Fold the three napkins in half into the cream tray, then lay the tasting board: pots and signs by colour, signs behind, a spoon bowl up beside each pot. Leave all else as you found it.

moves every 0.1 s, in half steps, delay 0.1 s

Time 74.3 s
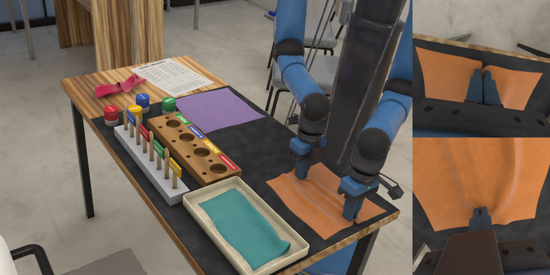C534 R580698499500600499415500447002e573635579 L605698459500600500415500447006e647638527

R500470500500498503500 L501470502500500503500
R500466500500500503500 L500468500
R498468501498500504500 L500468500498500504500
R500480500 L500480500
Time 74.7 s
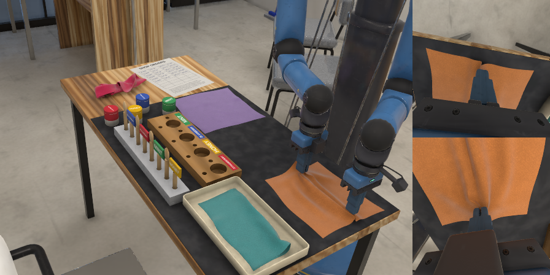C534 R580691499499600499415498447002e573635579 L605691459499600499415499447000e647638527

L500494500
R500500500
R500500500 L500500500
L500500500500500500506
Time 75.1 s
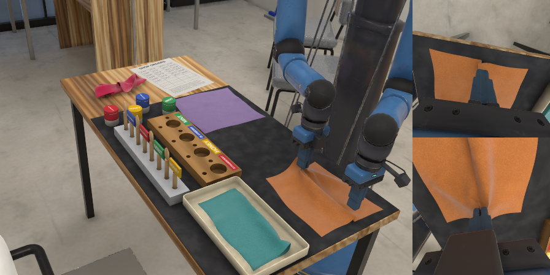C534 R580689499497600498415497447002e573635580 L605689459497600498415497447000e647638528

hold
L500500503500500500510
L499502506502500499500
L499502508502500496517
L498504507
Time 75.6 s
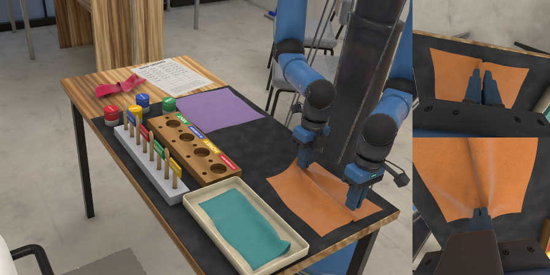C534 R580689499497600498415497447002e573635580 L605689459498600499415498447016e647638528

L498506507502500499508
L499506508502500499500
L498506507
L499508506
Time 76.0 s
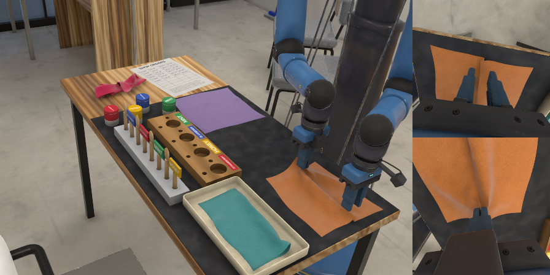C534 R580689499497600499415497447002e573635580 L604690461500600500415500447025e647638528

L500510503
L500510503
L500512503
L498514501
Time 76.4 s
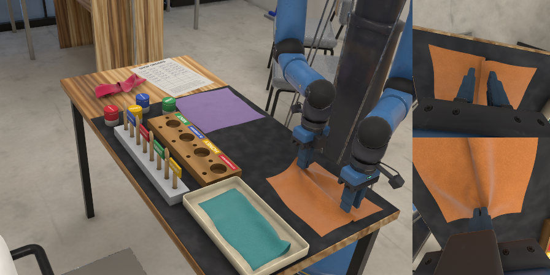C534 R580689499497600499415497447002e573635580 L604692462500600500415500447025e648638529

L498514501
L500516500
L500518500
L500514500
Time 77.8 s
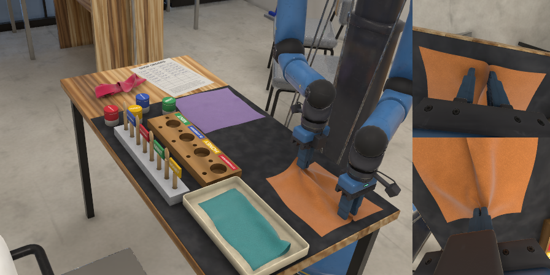C534 R580689499497600499415497447002e573635580 L604699462500600500415500447025e648638529

L500506500
L500506500500500500493
hold
hold
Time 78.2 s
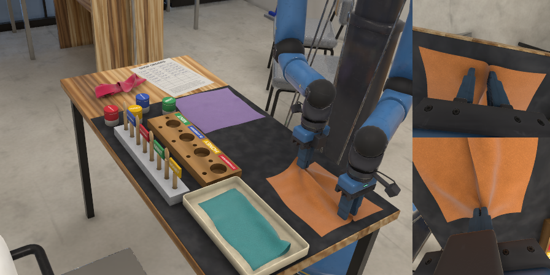C534 R580689500497600498415497447002e573635580 L604699462500600500415500447025e648638529

hold
L500506500500500500494
L500504500
L500504500501500502494
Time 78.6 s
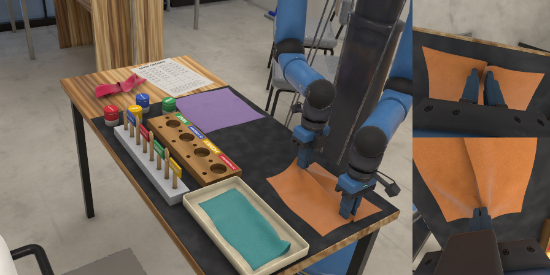C534 R580689500497600498415497447002e573635580 L604699462500600500415500447015e648638529

hold
L501506502500500500495
L501504502500500500495
L502504503502500499500
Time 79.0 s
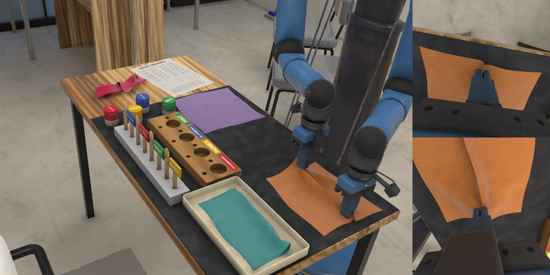C534 R580689500497600498415497447002e573635580 L604699462500600499415499447002e648638529

hold
L502506503
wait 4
L504504502
hold
L502506503
hold
hold
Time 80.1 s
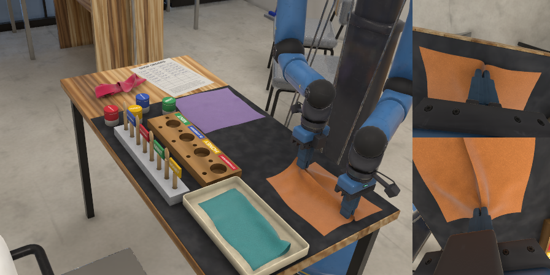C534 R580689500497600498415497447002e573635580 L604699462500600500415500447002e648638528

L502504503
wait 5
L504506502
hold
L502504503
hold
hold
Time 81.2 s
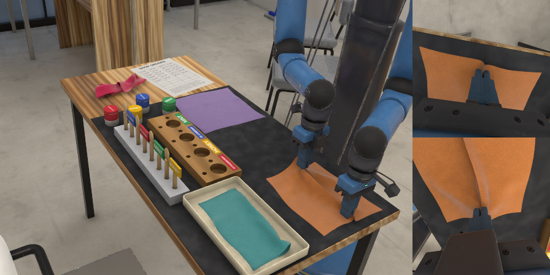C534 R580689500497600498415497447002e573635580 L604699462500600500415500447002e648638528

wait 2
L504506502
hold
L502504503
hold
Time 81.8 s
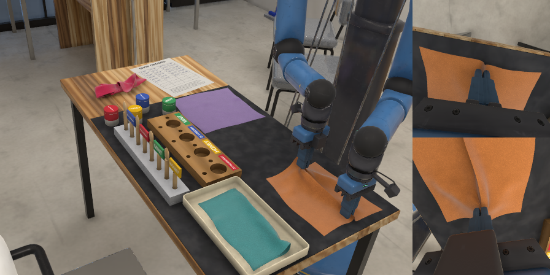C534 R580689500497600498415497447002e573635580 L604699462500600500415500447002e648638528

hold
hold
L504506502
hold
L502504503
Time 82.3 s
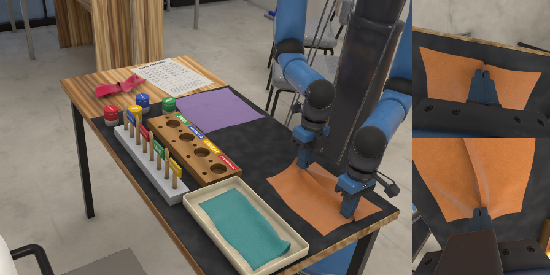C534 R580689499497600498415497447002e573635580 L604699462500600500415500447002e648638528

hold
hold
hold
L504506502
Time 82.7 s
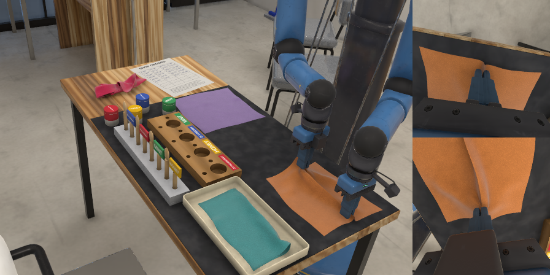C534 R580689499497600499415497447002e573635580 L604699462500600500415500447002e648638528

hold
L502504503
hold
hold
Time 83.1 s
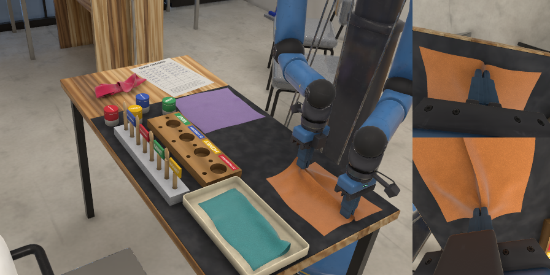C534 R580689499497600498415497447002e573635580 L604699462500600500415500447002e648638528

hold
L504506502
hold
L502504503
hold
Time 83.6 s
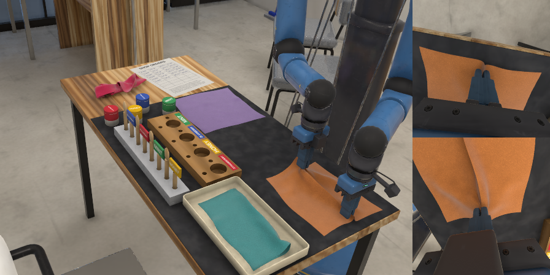C534 R580689500497600498415497447002e573635580 L604699462500600500415500447002e648638528

hold
hold
L504506502
hold
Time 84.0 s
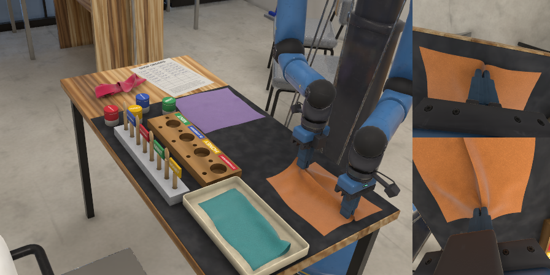C534 R580689499497600498415497447002e573635580 L604699462500600500415500447002e648638528

L502504503
hold
hold
hold
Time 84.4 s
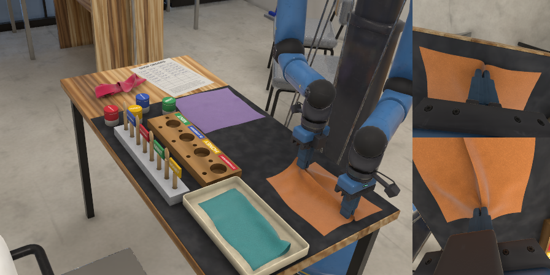C534 R580689499497600498415497447002e573635580 L604699462500600500415500447002e648638528

hold
L504502502
L504500502
L503492500
R501498502 L502484499
R501494502 L502478499
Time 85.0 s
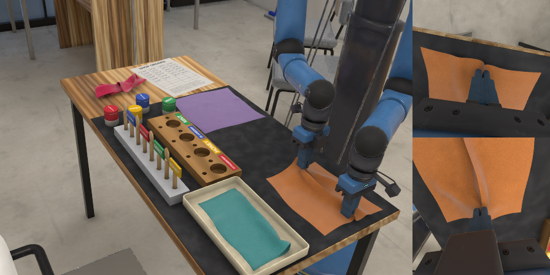C534 R580689499497600499415497447002e573635580 L604698462500600500415500447002e648638529

R501492502 L502474499498500501500
R501490502498502501500 L500468497
R500488500 L500466497500500503500
R500486500 L500466497498500504500
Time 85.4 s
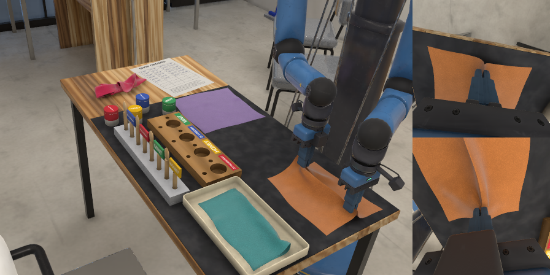C534 R580687500497600498415496447002e574635580 L605692461499600499415499447002e648638529

R500484500500500503500 L500466500498500504500
R500480500498500504500 L499464498498500504500
R499476498498500504500 L499464498497500505500
R496472498495500507500 L498464497493500508500
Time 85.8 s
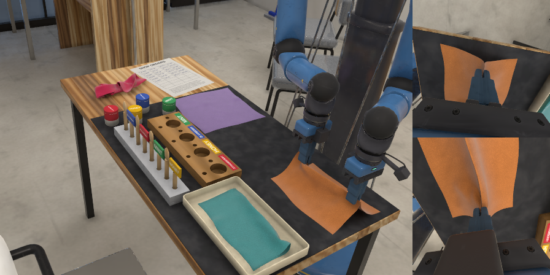C534 R580683500495600497415494447002e574635580 L604685461496600498415496447002e648638529

R495466497493500511500 L495466497493500511500
R493464498494500512500 L493466498494502512500
R493462495493500511500 L493466498493502511500
R492464493493500511500 L491468495493500511500
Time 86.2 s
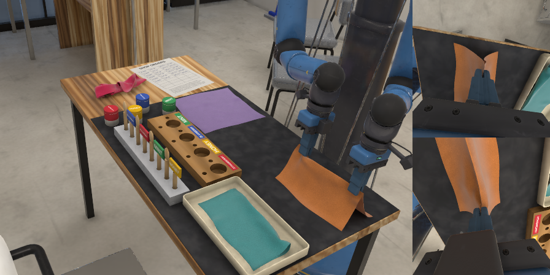C534 R579676499488599493416486448002e574635580 L603677460488599493416487448002e649638531

R489468493494500512500 L491468492493498511500
R487470493494500512500 L488468492493500511500
R487470493492500512500 L485470491494500512500
R487474493493500511500 L485474491493500511500
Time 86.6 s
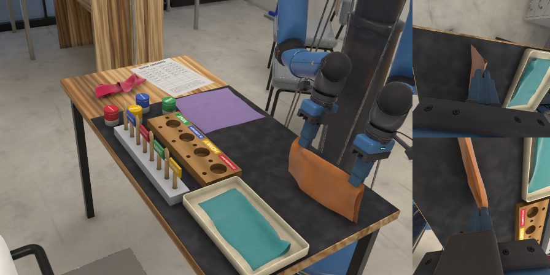C534 R576669497480597488417477449002e575635580 L601669459480597488417477449002e649638532

R487476493495500509500 L487476493495500509500
R488480492496500508500 L488482494496500508500
R489486493497500505500 L489486493495500507500
R493492495497500505500 L493490495
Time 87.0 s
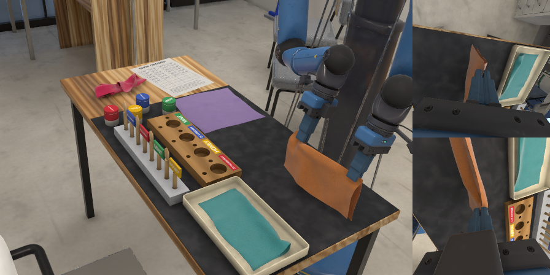C534 R574664496473595483419468450002e576635579 L598664457473595484419469450002e649638532

R496494498 L496494498500500503500
hold
hold
hold
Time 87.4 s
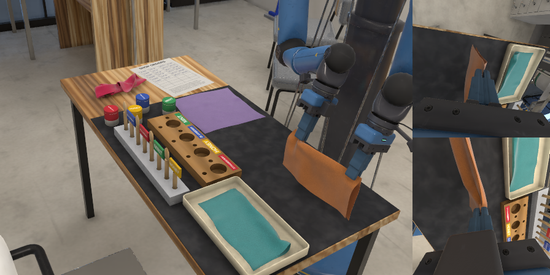C534 R572662495471594482420466450002e576635579 L597663456471594483420466450002e649638531

hold
hold
hold
hold
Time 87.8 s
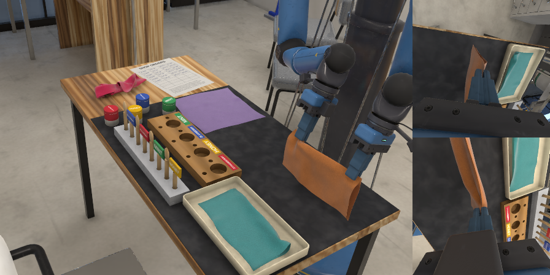C534 R572662495471594482420466450002e576635579 L597663456471594483420466450002e649638531

hold
hold
hold
hold
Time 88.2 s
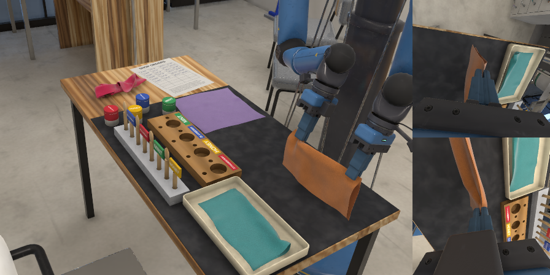C534 R573662495471594482420466450002e576635579 L597663456471594483420466450002e649638531

hold
hold
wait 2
R496498498 L499498498
R495496497498500501500 L495494497498500501500
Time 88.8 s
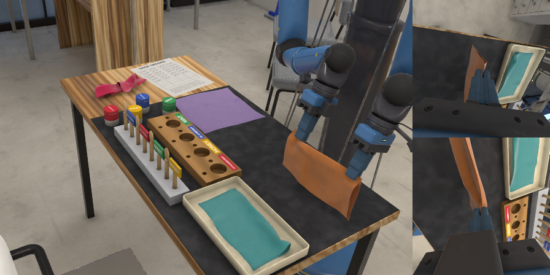C534 R573662495471594482420466450002e576635579 L597663456471594483420466450002e649638531

R491492492 L489490493497500502500
R487488490498500504500 L487488490497500502500
R480486488497500505500 L482484487497500505500
R475484484497500505500 L473482483495500507500
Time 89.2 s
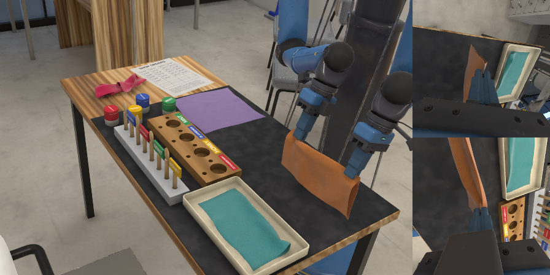C534 R570661494469593481421464451002e576635578 L595661455470593481421464451002e648638530

R468480479495500507500 L467478478495500507500
R461480477495500507500 L463478476496500508500
R459484477497500505500 L459482477496500508500
R459490477498500507500 L456488476497500505500
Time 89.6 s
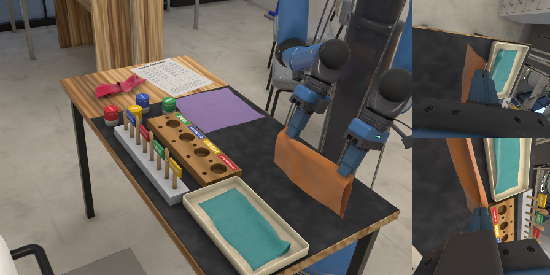C534 R563657489465591478422459452002e575634575 L588657450465591478423459452002e645638525

R456494476497500505500 L454494475497500505500
R450496476497500505500 L452496475497500505500
R449498474497500505500 L449498477497500505500
R447498476498500504500 L447498476
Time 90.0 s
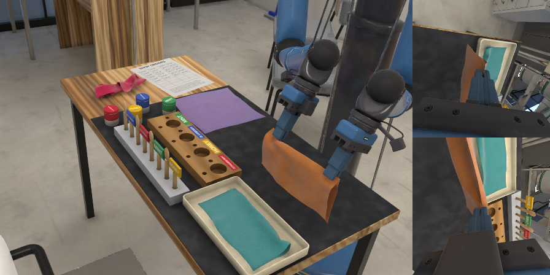C534 R553655484462589476424455453002e573633572 L578655445462589476424455453002e641638518

R444498475498500504500 L445498472497500502500
R443498474497500502500 L445498472498500504500
R445498472497500502500 L444498475498500504500
R446498474498500504500 L444496475
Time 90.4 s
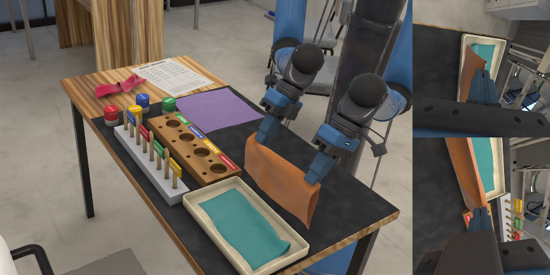C534 R541655478460588475425452454002e569631568 L566655439459588475425452454002e634636511

R447498476 L447498476498500501500
R450498476498500501500 L450498476
R453500476 L453500476500500503500
R453500476 L454500475
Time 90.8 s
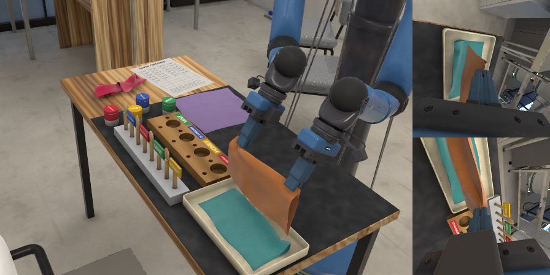C534 R529655472458587474426451454002e565628563 L553655433459587474426451454002e627633504

R454502475 L454500475498500501500
R455502472 L455502472
R456504474 L458506472
R460508476 L460508476
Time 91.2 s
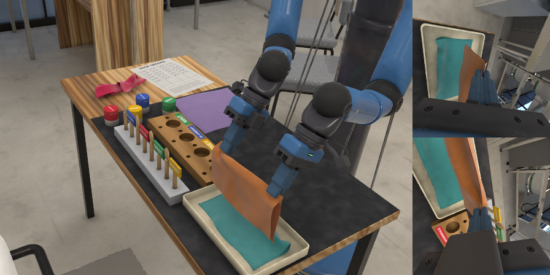C534 R519656466458587474426451454002e560625557 L543655427458587473426450454002e620630498

R467510478 L465508479
R472510481 L473510483
R481510489 L482510487
R489510493 L488512492
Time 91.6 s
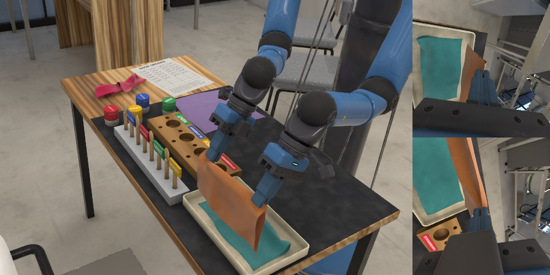C534 R511658461458587474426451454002e557621552 L535658422458587473426450454002e614626493

R493516495 L493514495
R493518495 L495518497
R496518498 L496518498
R497516500 L497516500
